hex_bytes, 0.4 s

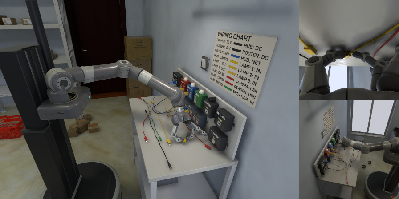R 208 664 770, 18 87 -47, 96 -5 28, 18, tips 0 -22 157, 30 127 154, 0 19 160, -30 125 157. Camera 671, 0 45 89, 100 1 0

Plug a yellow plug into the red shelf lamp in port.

800800800800800800F5380081E802800800800800792802800800800
